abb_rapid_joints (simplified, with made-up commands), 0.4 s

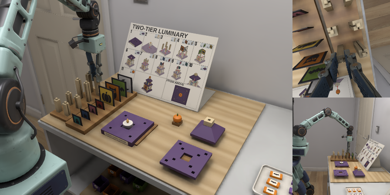R joints -35 52 -15 73 14 57 18, 574 275 913, -1 0 -100, -1 100 0, 17. Torso joints 388. Base. Camera -156 -507 1447, 69 50 -53, 57 -82 -3
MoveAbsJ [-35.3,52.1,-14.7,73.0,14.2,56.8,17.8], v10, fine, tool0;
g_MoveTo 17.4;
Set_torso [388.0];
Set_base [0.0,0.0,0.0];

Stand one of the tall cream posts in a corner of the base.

MoveAbsJ [-35.4,50.3,-14.9,72.6,13.7,59.1,18.1], v60, fine, tool0;
g_MoveTo 8.3;
Set_base [-0.2,0.0,0.0];
